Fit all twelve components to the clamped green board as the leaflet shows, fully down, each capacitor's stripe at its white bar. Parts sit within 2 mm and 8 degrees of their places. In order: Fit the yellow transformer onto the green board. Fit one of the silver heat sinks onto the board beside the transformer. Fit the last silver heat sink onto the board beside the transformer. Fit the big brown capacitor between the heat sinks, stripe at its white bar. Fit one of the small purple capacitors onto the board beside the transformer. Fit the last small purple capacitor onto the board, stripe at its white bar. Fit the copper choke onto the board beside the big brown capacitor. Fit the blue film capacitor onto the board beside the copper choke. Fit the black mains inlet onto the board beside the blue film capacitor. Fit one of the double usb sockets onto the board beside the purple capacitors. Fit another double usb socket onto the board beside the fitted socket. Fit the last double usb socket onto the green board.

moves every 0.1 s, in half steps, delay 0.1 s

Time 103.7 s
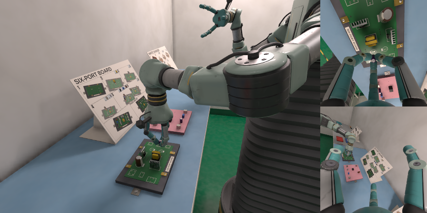C524 R562495495421507439439506579142t500418647i571541647m429541647e636555536 L493591374500600500400500508008t500512646i511493646m490494646e537523320

hold
hold
hold
hold
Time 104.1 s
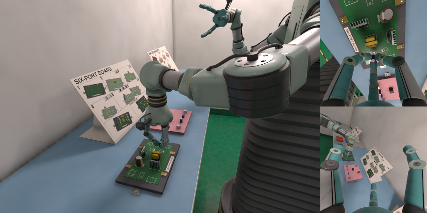C524 R562495495421507439439506579142t500418647i571541647m429541647e636555536 L493591374500600500400500508009t500512646i511493646m490494646e537524320

hold
L504496503
hold
hold
L502496500
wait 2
L500508498
L499520496
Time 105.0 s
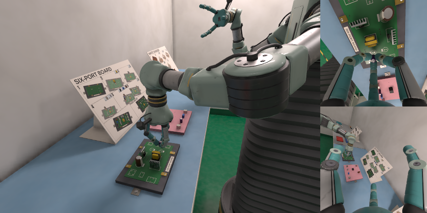C524 R562495495421507439439506579142t500418647i571541647m429541647e636555536 L493591375500600500400500508009t500512646i511493646m490494646e537524320

L500524498
L502522500
L504514503
L505510503
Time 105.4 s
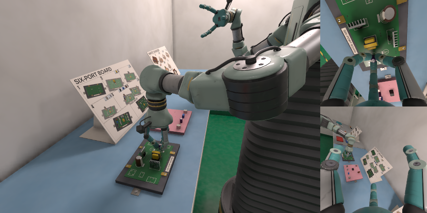C524 R562495495421507439439506579142t500418647i571541647m429541647e636555536 L493595375500600500400500508009t500512646i511493646m490494646e537525321

hold
hold
hold
hold
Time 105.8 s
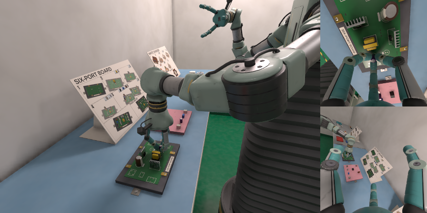C524 R562495495421507439439506579142t500418647i571541647m429541647e636555536 L493596375500600500400500508009t500512646i511493646m490494646e538526321

L502494500
L502490500
L502488500
L502492500
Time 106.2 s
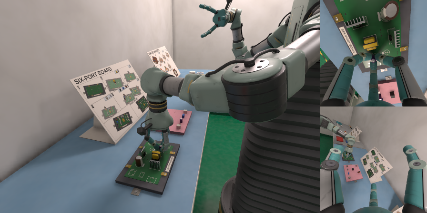C524 R562495495421507439439506579142t500418647i571541647m429541647e636555536 L493596375500600500400500508009t500512646i511493646m490494646e538526321

L502500500
L502506500
hold
hold
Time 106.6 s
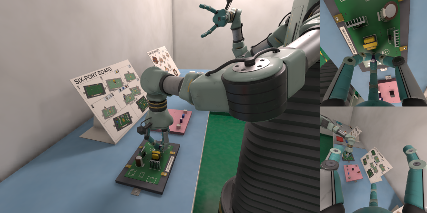C524 R562495495421507439439506579142t500418647i571541647m429541647e636555536 L493596375500600500400500508009t500512646i511493646m490494646e537526321

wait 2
L502498500
L502500500
L502502500
L502504498
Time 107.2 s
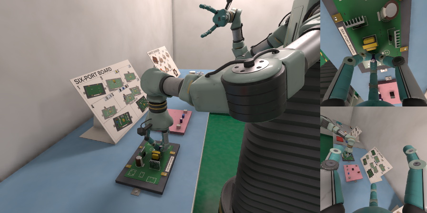C524 R562495495421507439439506579142t500418647i571541647m429541647e636555536 L493597375500600500400500508009t500512646i511493646m490494646e538526321

hold
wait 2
L504498501t500498500i498501499m503501499
L502496500t500499500i500500501m501500500
Lt500501500i501499500m499499500
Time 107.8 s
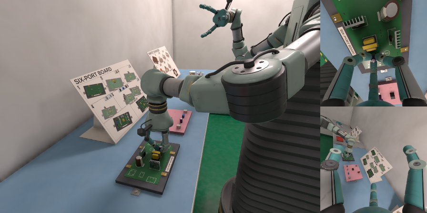C524 R562495495421507439439506579142t500418647i571541647m429541647e636555536 L493597375500600500400500508009t500512646i511493646m490494646e538527321

L502496500t500503500i502499500m497498500
Lt500504499i503499499
hold
Lt500502500i501499500m497499500
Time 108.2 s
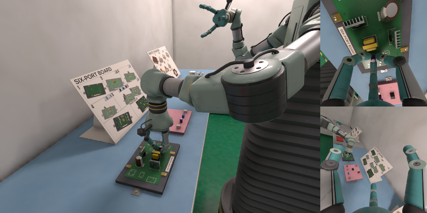C524 R562495495421507439439506579142t500418647i571541647m429541647e636555536 L493597375500600500400500508014t500515646i513492646m488493647e538527321

Li501499501m498499500
Lt500501501m498499500
hold
L502494498
L502484498
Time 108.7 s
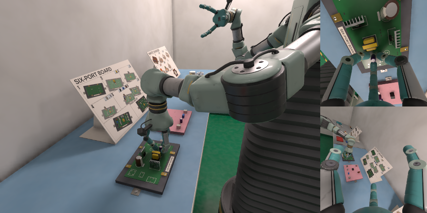C524 R562495495421507439439506579142t500418647i571541647m429541647e636555536 L493597375500600500400500508019t500517646i515491647m485492647e538527321

L504472499
L504454501
L504442503500498500500
L509442514500488500500
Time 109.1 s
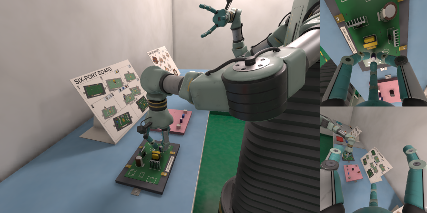C524 R562495495421507439439506579142t500418647i571541647m429541647e636555536 L493594375500600500400500508019t500517647i515491647m485491647e537525321

L520450533500476500500
L535464566500462500500
L549474598500454500500
L559482618500448500500
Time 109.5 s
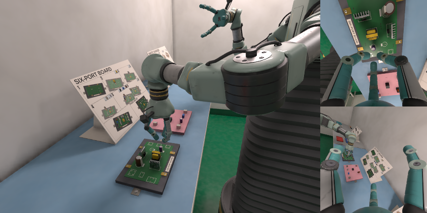C524 R562495495421507439439506579142t500418647i571541647m429541647e636555536 L495586379500600500400500498019t500517647i515491647m485491647e536523321

L565488630500446500500
L569494633500446500500
L571496633500446500500
L571500631500446500500e474534607
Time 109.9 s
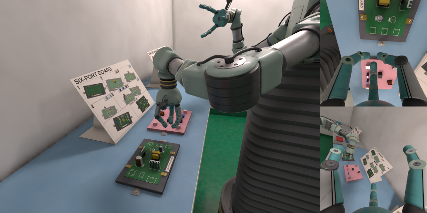C524 R562495495421507439439506579142t500418647i571541647m429541647e636555536 L504585397500600500404500471019t500517647i515491647m485491647e532527333

L568504628502446500500e474520607
L558512608502450500500e481516594
L545518581500456500500e487512575
L527518548500470500500e494512548
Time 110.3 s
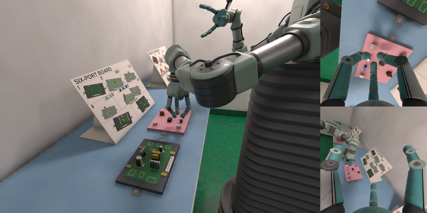C524 R562495495421507439439506579142t500418647i571541647m429541647e636554536 L514585417500600500416500446019t500517647i515491647m485491647e528531348

L514510523
hold
hold
hold
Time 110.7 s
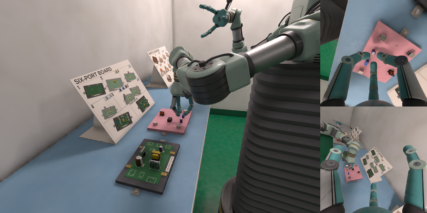C524 R562495495421507439439506579142t500418647i571541647m429541647e636555536 L517588423500600500424500435019t500517647i515491647m485491647e527532354

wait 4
L501498496
hold
hold
hold
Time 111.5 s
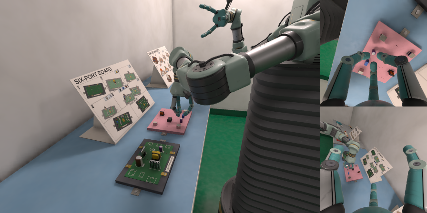C524 R562495495421507439439506579142t500418647i571541647m429541647e636555536 L517588423500600500424500435019t500517647i515491647m485491647e527532353

hold
L502518498
L502538498e505516503
L502550498e505516503
L502546498e504510503
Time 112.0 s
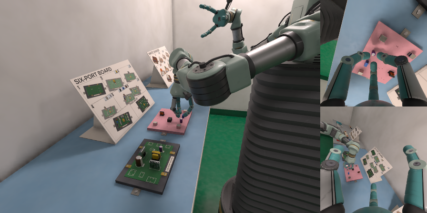C524 R562495495421507439439506579142t500418647i571541647m429541647e636555536 L517590423500600500424500435019t500517647i515491647m485491647e527533353

L502530498e503508505
hold
hold
L500500500
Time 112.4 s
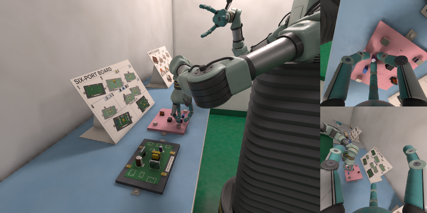C524 R562495495421507439439506579142t500418647i571541647m429541647e636554536 L518596423500600500424500435019t500517647i515491647m485491647e528535353

hold
hold
Lt500496500i496502500m504502500
Lt500495500i495503500
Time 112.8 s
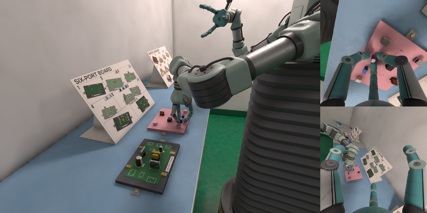C524 R562495495421507439439506579142t500418647i571541647m429541647e636555535 L517596423500600500424500435019t500517647i515491647m485491647e528535354

Lt500495500m504502500
Lt500495500i495503500m505503500
Lt500495500i495503500m505503500
Lt500498499i496502498m503502498
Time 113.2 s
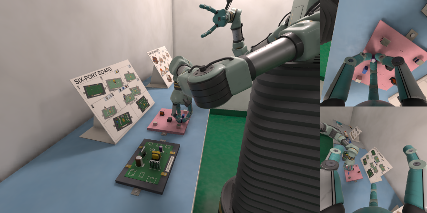C524 R562495495421507439439506579142t500418647i571541647m429541647e636555535 L517596423500600500424500435010t500512647i511493648m488493647e528535354

Lt500495497i492505495m507504495
Lt500495496i492505494
L502498498i493504495
hold
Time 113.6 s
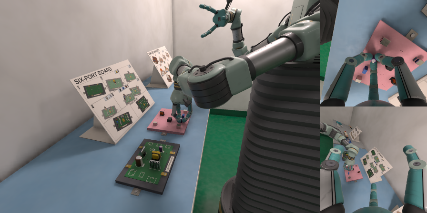C524 R562495495421507439439506579142t500418647i571541647m429541647e636555535 L517596423500600500424500435008t500512646i510494647m489494646e528535354

hold
hold
L500488498
L500476498
L500456498
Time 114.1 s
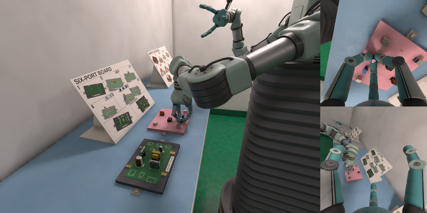C524 R562495495421507439439506579142t500418647i571541647m429541647e636554535 L517596423500600500424500435008t500512646i510494646m489494646e528535354

L502440498500502500500
L501440496500514500500
L496448491500530500500
L490464480500544500500
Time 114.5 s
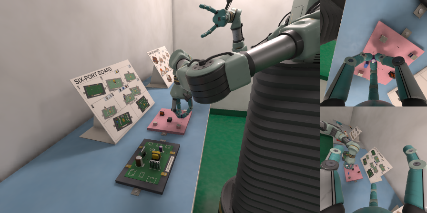C524 R562495495421507439439506579142t500418647i571541647m429541647e636554535 L517589423500600500423500436008t500512646i510494646m489494646e527530353

L482474470500550500500
L472484458500554500500
L464492448500554500500
L458496438500554500500
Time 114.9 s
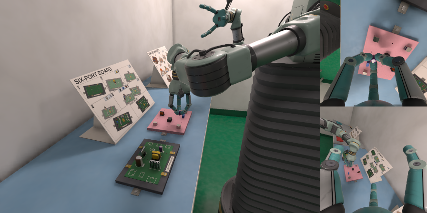C524 R562495495421507439439506579142t500418647i571541647m429541647e636554535 L515585419500600500410500456008t500512646i510494646m489494646e526525350

L453498431500554500500
L450498426500554500500
L448496424500554500500
L448496424500554500500
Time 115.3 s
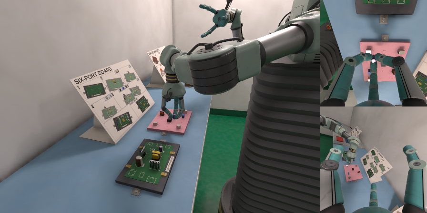C524 R562495495421507439439506579142t500418647i571541647m429541647e636555535 L508585410500600500401500484008t500512646i510494646m489494646e527521342

L448498424500554500500
L448498424500554500500
L448498424500554502500
L448496424500554500500
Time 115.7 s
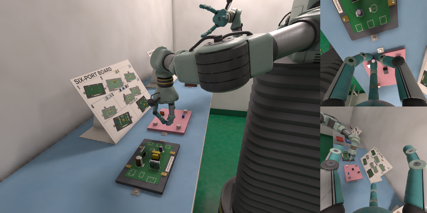C524 R562495495421507439439506579142t500418647i571541647m429541647e636554535 L500585399500600500401500512008t500512646i510494646m489494646e528517335

L450498424500554502500
L451498429500554500500
L454498433500554502500
L461500441500554500500i494504497
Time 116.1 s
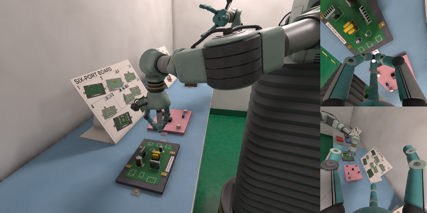C524 R562495495421507439439506579142t500418647i571541647m429541647e636554535 L491585387500600500408500540008t500512646i510494646m489494646e530514329

L469506451500554500500
L477512465500554500500
L486522477500552502500
L493528486500538502500
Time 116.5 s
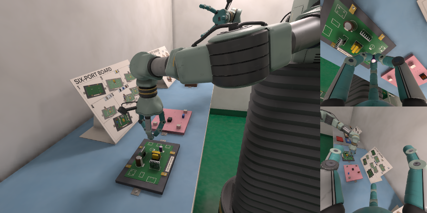C524 R562495495421507439439506579142t500418647i571541647m429541647e636554535 L486586379500600500423500564008t500512646i510494646m489494646e531513327

L497530493
L500522498
hold
L504504501
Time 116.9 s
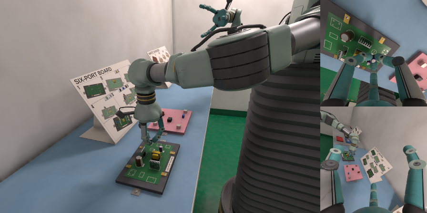C524 R562495495421507439439506579142t500418647i571541647m429541647e636554535 L484590377500600500434500576008t500512646i510494646m489494646e531515327

hold
hold
hold
hold
hold
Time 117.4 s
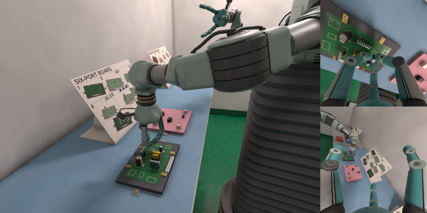C524 R562495495421507439439506579142t500418647i571541647m429541647e636554535 L485591377500600500435500576008t500512646i510494646m489494646e531515327

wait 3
L500508500
L500520502
L502524502
L504522503
L506514501
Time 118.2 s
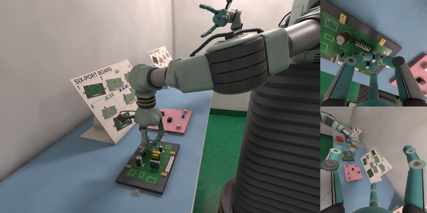C524 R562495495421507439439506579142t500418647i571541647m429541647e636554535 L484594378500600500435500576008t500512646i510494646m489494646e531516328

L506510501
L506504501
L504502501500502500500
hold
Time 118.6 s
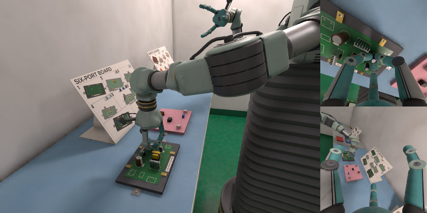C524 R562495495421507439439506579142t500418647i571541647m429541647e636554535 L485596378500600500435500576008t500512646i510494646m489494646e531517328

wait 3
L502498498
L502500498
hold
L502502498
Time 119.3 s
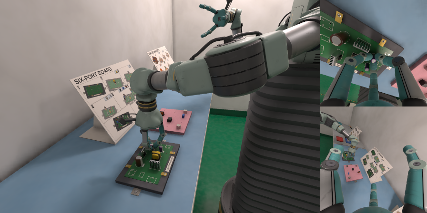C524 R562495495421507439439506579142t500418647i571541647m429541647e636554535 L485596378500600500435500576008t500512646i510494646m489494646e531518328

hold
L502500500
hold
hold
L502498500t500498499i497502498m503502498
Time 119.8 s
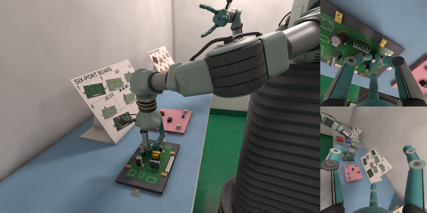C524 R562495495421507439439506579142t500418647i571541647m429541647e636554535 L485597378500600500435500576008t500512646i511494646m489494646e531518328

L502496500t500501500i499500500m500501500
Lt500502500i501499500m499499500
L502494500t500503500i502499500m498499500
Lt500503500i503498500m497498500
hold
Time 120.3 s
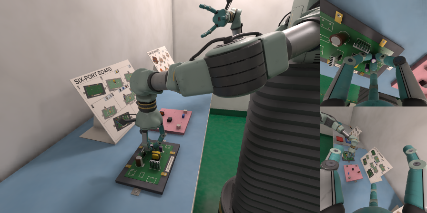C524 R562495495421507439439506579142t500418647i571541647m429541647e636555535 L485597378500600500435500576013t500514646i512493647m487493646e531518328

Lt500502500i503498500
Lm499499500
Lt500501500
hold
Lt500505500i503498500m496498500
L502486498i503498500
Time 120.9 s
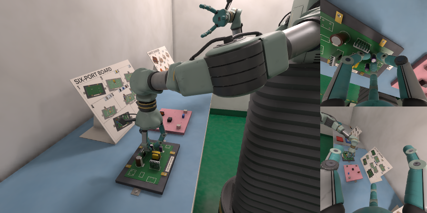C524 R562495495421507439439506579142t500418647i571541647m429541647e636554535 L485597378500600500435500576019t500517646i515491647m485492646e531518328

L502472498
L502454500
L504442503500498500500
L506442511500488500500
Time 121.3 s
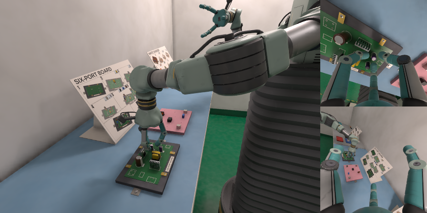C524 R562495495421507439439506579142t500418647i571541647m429541647e636554535 L485594378500600500435500576027t500522646i518490647m482490646e531516327

L507450524500476500500
L510464551500464500500
L515474579500456500500
L519484606500450500500
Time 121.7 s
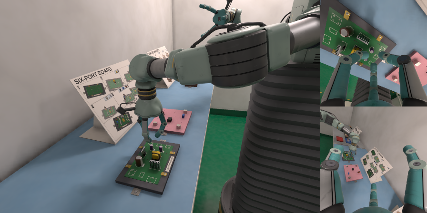C524 R562495495421507439439506579142t500418647i571541647m429541647e636554535 L485586380500600500428500570027t500522646i518489647m481490646e531513328

L523490627500448500500
L525494638500446500500
L526494642500446500500
L528494643500446500500
